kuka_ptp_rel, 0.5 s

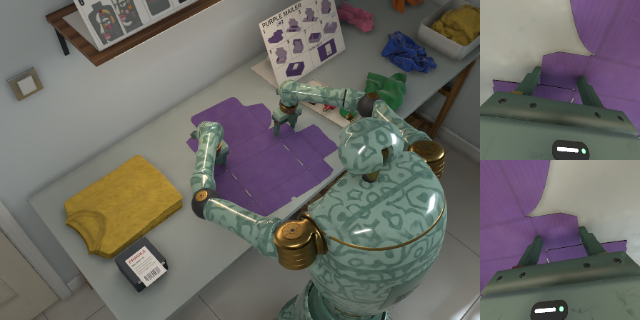R joints 87 21 -84 61 110 -100 70, 622 -159 14, 0 4 -100, 1 -100 -4, 71. L joints 82 24 -75 65 106 -105 73, 616 175 14, 0 -4 -100, 1 -100 4, 71. Torso joints 253. Base. Camera -279 664 1422, 50 -34 -80, -56 -83 0

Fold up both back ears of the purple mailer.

R: PTP_REL {A1 1.61, A2 1.54, A3 1.19, A4 2.51, A5 2.63, A6 -1.46, A7 1.39}
R: GRIP(70.0)
L: PTP_REL {A1 1.43, A2 1.62, A3 1.28, A4 2.40, A5 3.10, A6 -1.39, A7 1.19}
L: GRIP(70.0)
